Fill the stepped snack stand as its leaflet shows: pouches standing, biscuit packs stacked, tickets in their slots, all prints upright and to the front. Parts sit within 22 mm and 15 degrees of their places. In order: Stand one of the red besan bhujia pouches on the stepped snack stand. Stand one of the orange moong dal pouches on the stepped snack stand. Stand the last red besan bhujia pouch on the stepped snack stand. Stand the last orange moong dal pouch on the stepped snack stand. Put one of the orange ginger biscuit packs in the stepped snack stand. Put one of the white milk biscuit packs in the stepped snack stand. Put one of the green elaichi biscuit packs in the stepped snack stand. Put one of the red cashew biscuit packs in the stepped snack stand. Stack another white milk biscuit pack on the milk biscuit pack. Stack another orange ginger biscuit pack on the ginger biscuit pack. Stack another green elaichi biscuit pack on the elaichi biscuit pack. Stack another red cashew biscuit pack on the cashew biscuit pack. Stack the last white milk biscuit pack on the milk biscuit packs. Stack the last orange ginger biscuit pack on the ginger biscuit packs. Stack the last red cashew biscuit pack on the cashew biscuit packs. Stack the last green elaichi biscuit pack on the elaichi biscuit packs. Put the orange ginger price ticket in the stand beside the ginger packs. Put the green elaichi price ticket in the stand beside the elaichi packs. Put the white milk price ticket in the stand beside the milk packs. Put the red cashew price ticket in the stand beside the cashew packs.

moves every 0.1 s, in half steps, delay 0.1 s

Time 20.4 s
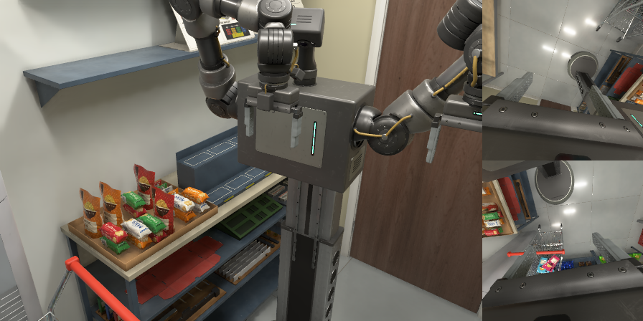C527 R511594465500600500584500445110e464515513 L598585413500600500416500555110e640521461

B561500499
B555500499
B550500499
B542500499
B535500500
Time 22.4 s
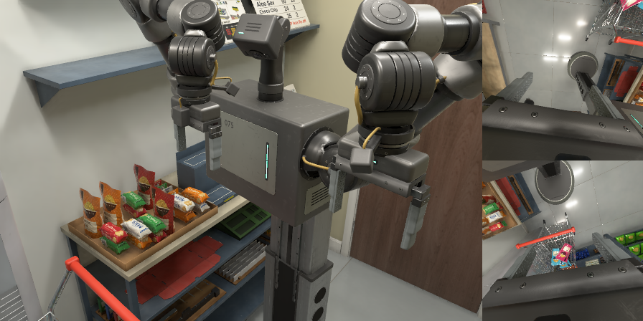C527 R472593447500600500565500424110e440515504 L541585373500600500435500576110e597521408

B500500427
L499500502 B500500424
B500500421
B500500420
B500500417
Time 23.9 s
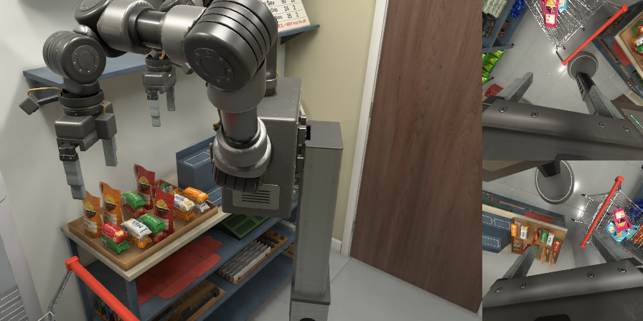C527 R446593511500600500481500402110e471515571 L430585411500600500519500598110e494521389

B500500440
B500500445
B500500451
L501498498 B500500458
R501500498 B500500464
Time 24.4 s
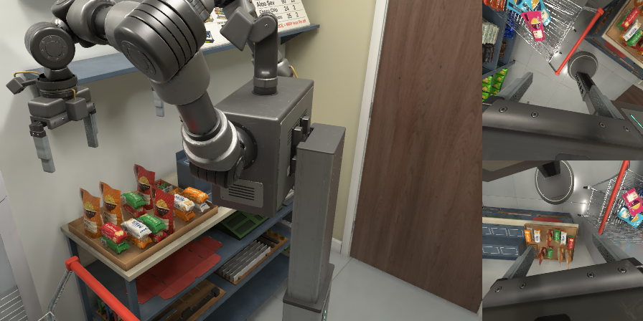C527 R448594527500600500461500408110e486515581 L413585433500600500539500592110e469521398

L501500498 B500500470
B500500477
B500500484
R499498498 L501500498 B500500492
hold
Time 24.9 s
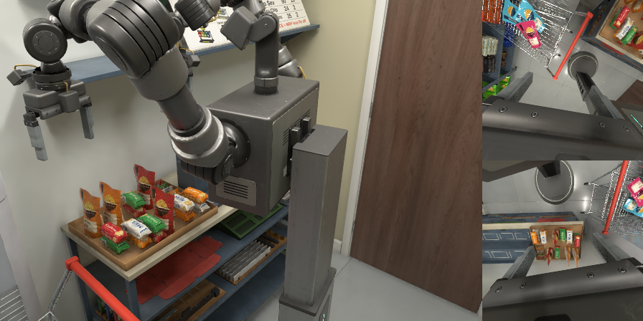C527 R451594534500600500453500412110e494515585 L406585443500600500547500588110e458521405

R501500498
hold
hold
hold
hold
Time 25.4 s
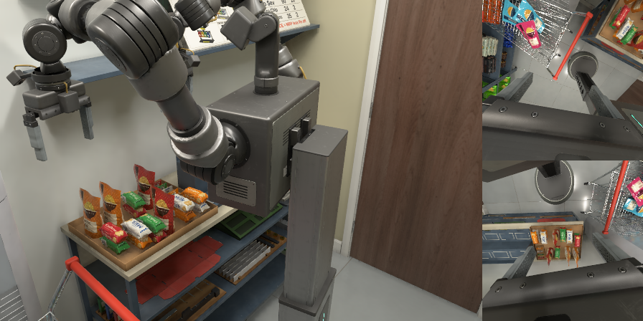C527 R451593533500600500453500412110e494515585 L407585442500600500547500588110e458521405

R497516509500500500462
R491536517502502499500
R482562530504504499500
R475582541503504497500
R469600551505506496500
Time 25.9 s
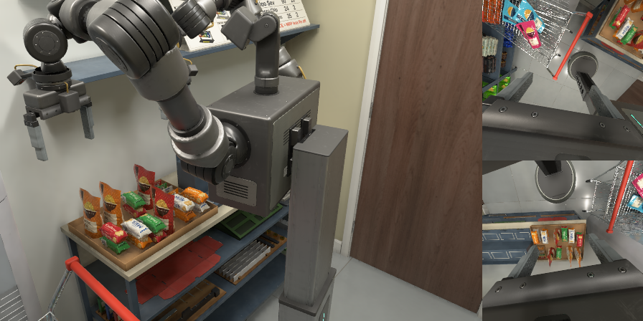C527 R448603538501600502451502413089e490518587 L407585442500600500547500588110e458521405

R469608555505508496500
R471608557507508496500
R471608557507508496500
R470608555508508498500
R470606553508508498500
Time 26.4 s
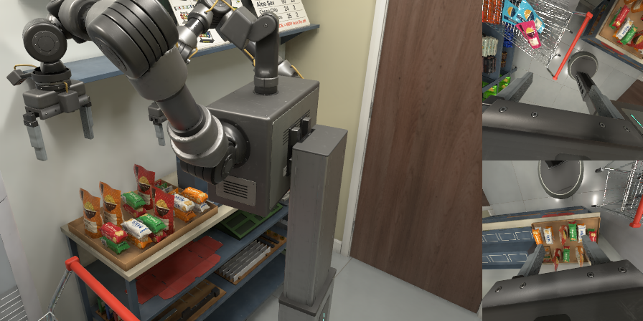C527 R439633553506600507445509417072e472535593 L407585443500600500547500588110e458521404

R470608555509508495500e449566503
R469606555507508496500e451568502
R469608555507508496500
R470606555507508496500
R472602552506506498500
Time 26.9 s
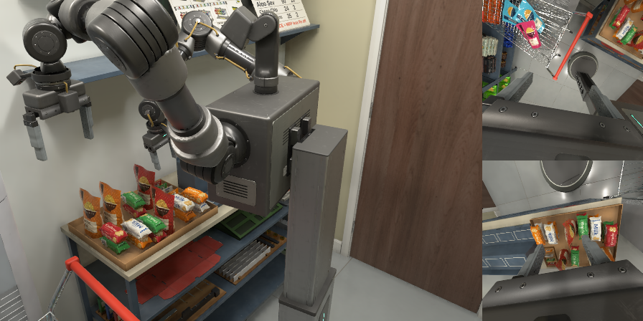C527 R432662568512598514440518422072e459555594 L406585443500600500547500588110e458521404

R475592547504504499500
R478574538504504499500
R485552525
R491528513
R495512506
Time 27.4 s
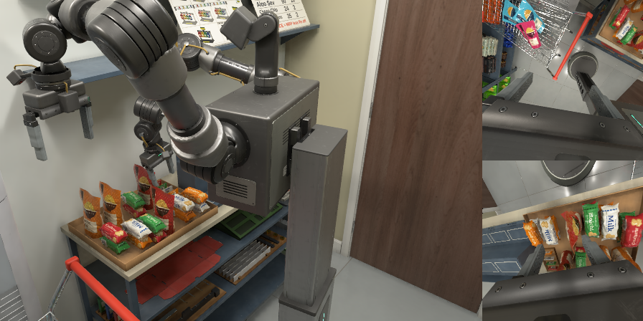C527 R427679576513598516438521424072e453568596 L406585443500600500547500588110e458521404

R499502502
hold
hold
hold
R491516505
R483534511
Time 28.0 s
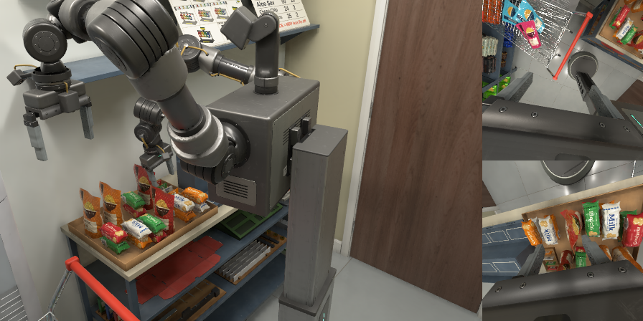C527 R427680577513598516438520424072e453569596 L407585443500600500547500588110e458521404

R481554512e486556502
R484566511e485572505
R492566507
R499554502
R502544499
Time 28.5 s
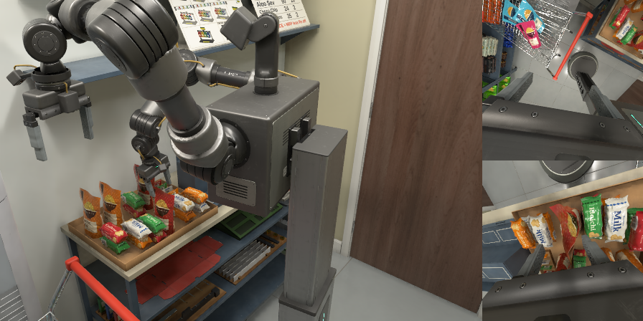C527 R423693579513598516438521424072e450582596 L406585443500600500547500588110e458521405

R502534499
R500522500
hold
hold
R500498500500500500460
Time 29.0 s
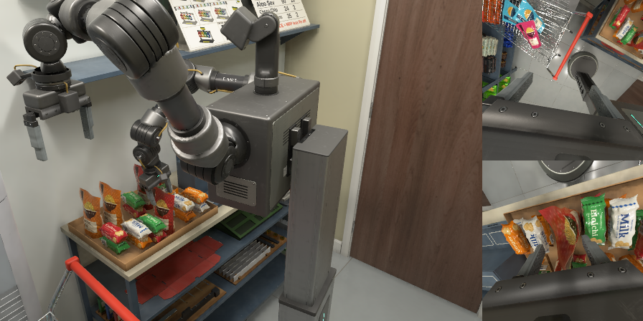C527 R423701579513598516438520424072e449589595 L407585442500600500547500588110e458521405

R502498499500500500460
R502500499500500500460
R500500500500500500460
R500500500500500500460
R500500500500500500466
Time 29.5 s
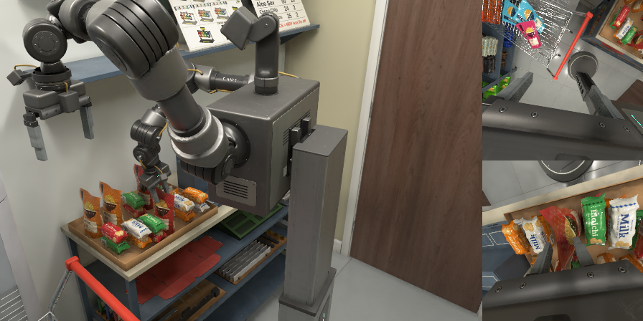C527 R423701579513598516438520424034e449589595 L407585442500600500547500588110e458521405

hold
hold
R501496502
R500484500
R500468500
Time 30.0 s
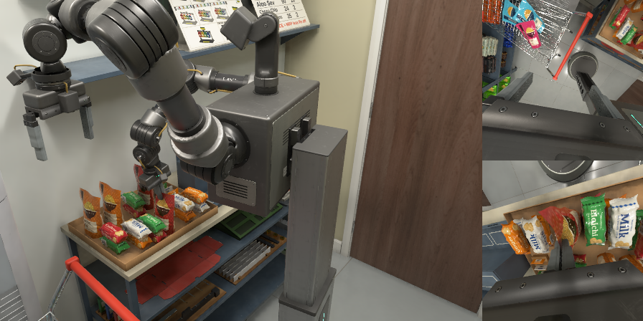C527 R423701579513598516438521424002e449589595 L407585443500600500547500588110e458521405

R500450500
R500438500
R502440499
R502454499
R502476501
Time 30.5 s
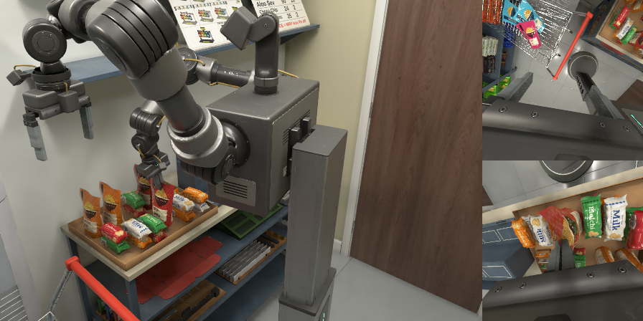C527 R423689579513598516438520424002e451579597 L406585443500600500547500588110e458521405

hold
hold
hold
hold
hold
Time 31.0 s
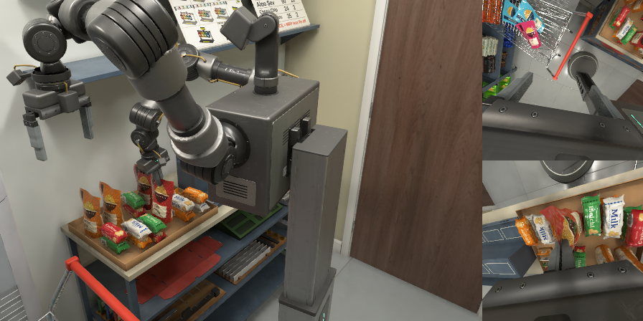C527 R423686579513598516438521424002e451577597 L406585443500600500547500588110e458521405

hold
hold
R500498500
R500494500
R499488498499500502500
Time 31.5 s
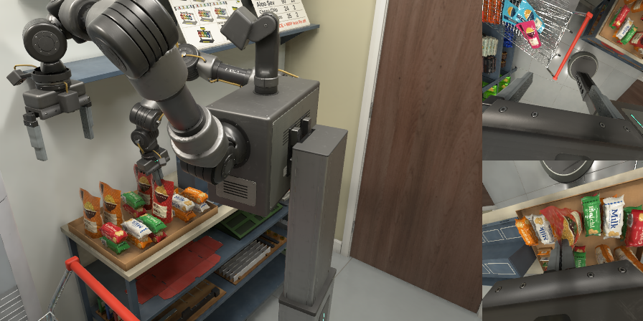C527 R423686579513598516438521424002e451576597 L406585443500600500547500588110e458521405

R500480500494502508500
R501470502488502516500
R504462505478506523500
R506456507470510532500
R512454513464516540500
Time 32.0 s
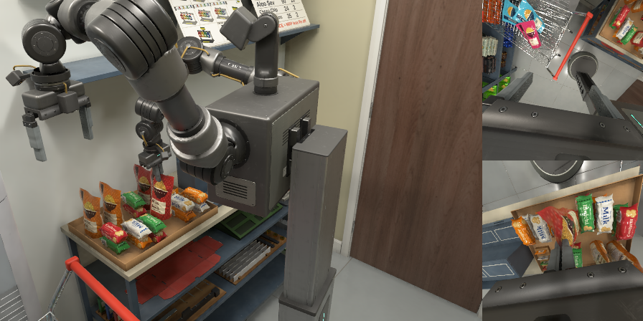C527 R423680579503600508435508424002e456571607 L406585442500600500547500588110e458521405

R519456521458522548500
R528462531456530547500
R539468540458538542500
R549476552462542532500
R556480561465546523500
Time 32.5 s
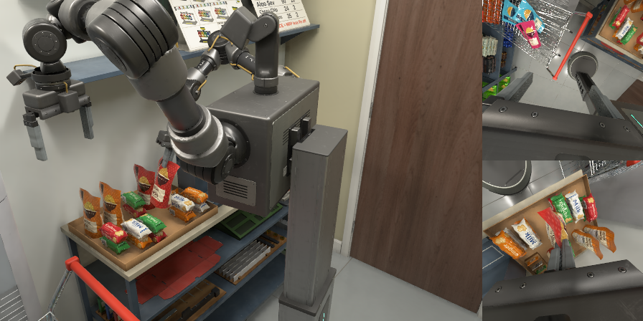C527 R430669587460589477426454451002e492576650 L407585443500600500547500588110e458521404

R559482566470548513500e643552578
R563482571472550504500
R565484572473550500500
R563486571472550498500
R561486570472550496500
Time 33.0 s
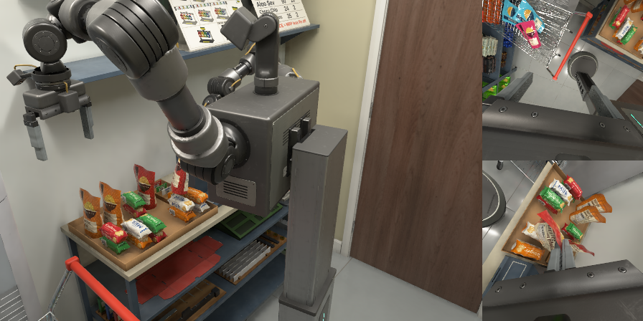C527 R446665605442578477419441501002e528586665 L407585443500600500547500588110e458521405

R559486572470550497500
R559486572468552497500
R560486574466552500500
R557484573466552500500
R558486575464554498500
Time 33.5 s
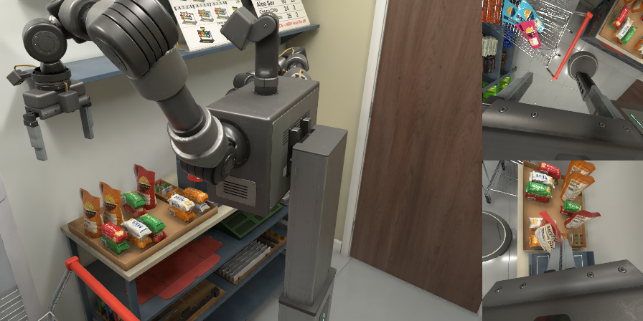C527 R460662623436574483428449548002e557592665 L406585443500600500547500588110e458521405

R558486576462556499500
R561484578460556499500
R561484580458558500500
R564486581454560501500
R564488581454560501500
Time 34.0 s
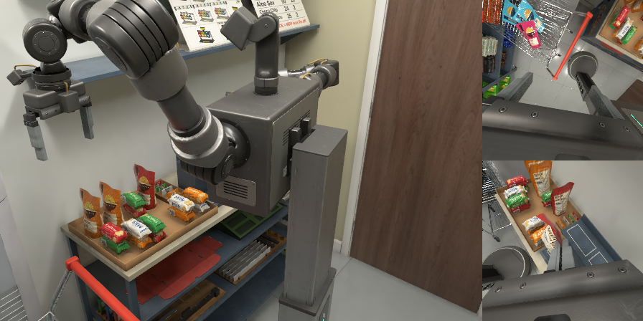C527 R476658643430570491464475590002e586602654 L407585443500600500547500588110e458521405

R564490581452560502500
R563490584452562502500e550528458
R562492582452562502500e544530460
R564494581453562504500
R563496579456560505500
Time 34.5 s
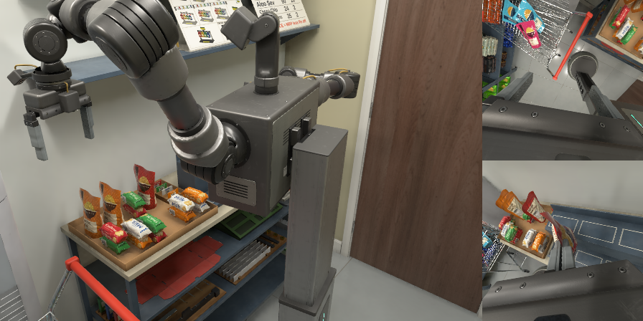C527 R492656665427568502518517597002e602609642 L407585443500600500547500588110e458521404

R563496579457560504500
R561496580460560506500e517514480
R560498576464558507500e514514483
R560498576467556508500e511512486
R560498576469556507500e506508492
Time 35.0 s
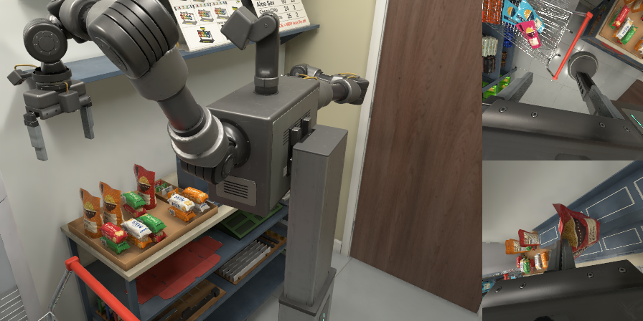C527 R511655687428567517563553556002e609613636 L407585443500600500547500588110e458521405

R556496577471554507500
R552496576473552508500
R549496579476552509500
R542496584477552507500e484494517
R533496584476550503500e471490529
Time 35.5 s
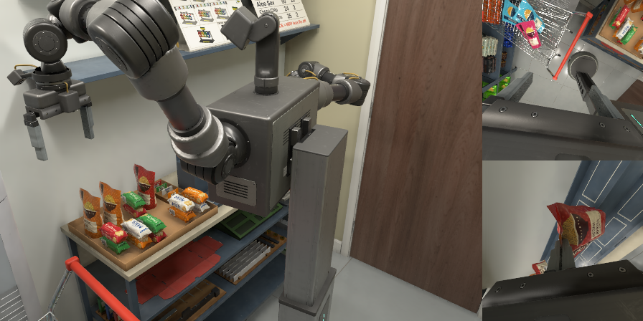C527 R524655706434568531574567511002e608613636 L407585443500600500547500588110e458521405

R521498585475548499500
R509500585475546493500
R496502583473540487500
R484504580470534482500
R476504574471526481500
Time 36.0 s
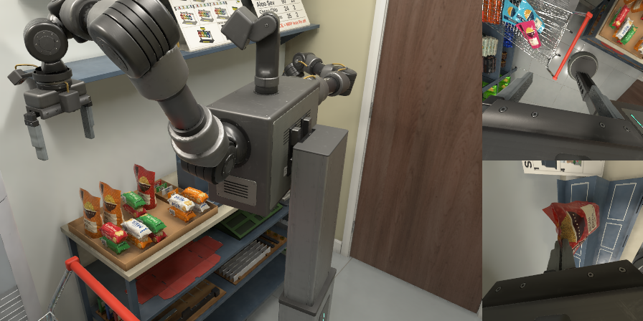C527 R529655730452580537570560461002e588601653 L407585443500600500547500588110e458521404

R472506567476518482500
R475506557480512483500
R476504547486508488500e332464540
R480500537493502492500e348480523
R487496525e397498510
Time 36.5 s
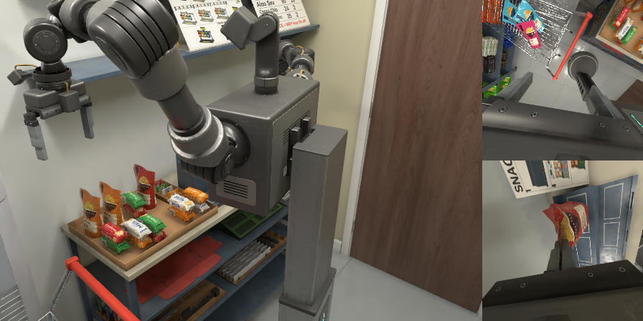C527 R523657744467591526569542442002e556591665 L407585443500600500547500588110e458521404

R494494514
R500496506
R501498504
hold
hold
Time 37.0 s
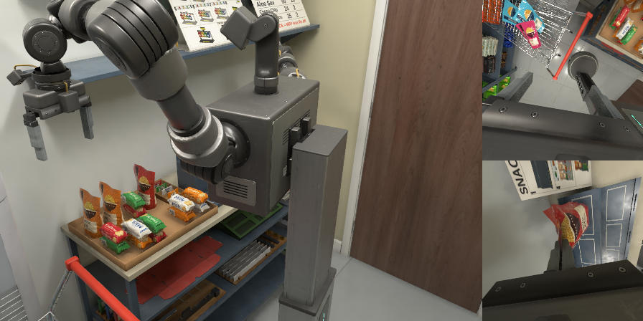C527 R521657748468591526570541442002e540591666 L407585443500600500547500588110e458521404

hold
hold
hold
hold
R502496499
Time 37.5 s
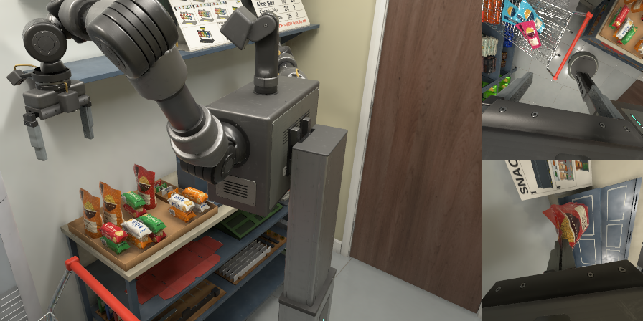C527 R521657748468591526570541442002e540591666 L406585443500600500547500588110e458521404

R501496498
R501496498
hold
hold
hold
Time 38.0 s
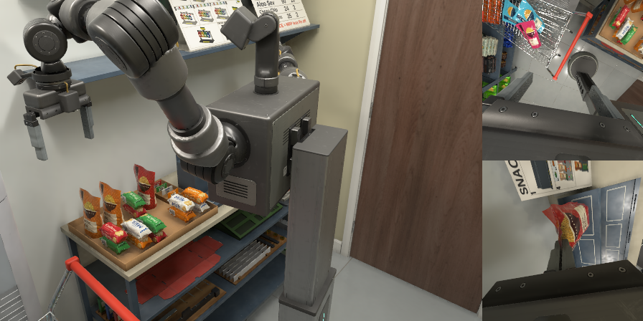C527 R521657748468591526570541442002e541591666 L407585443500600500547500588110e458521404

hold
hold
hold
hold
hold
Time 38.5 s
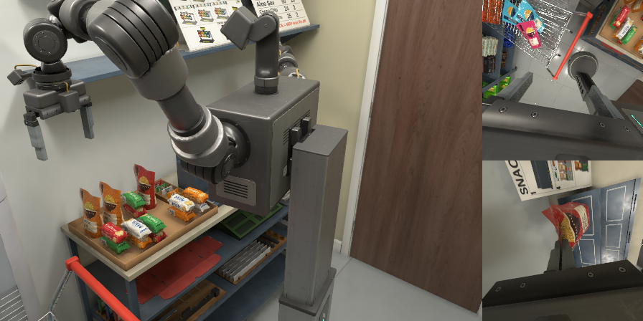C527 R521657748468591526570541442002e541591666 L407585443500600500547500588110e458521404

hold
hold
hold
hold
hold
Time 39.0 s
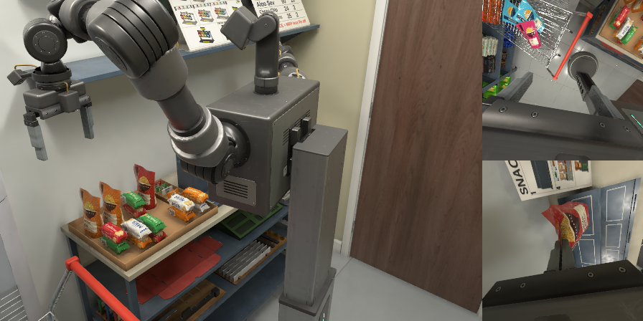C527 R521657748468591526570541442002e540591666 L407585443500600500547500588110e458521404

hold
hold
hold
hold
hold
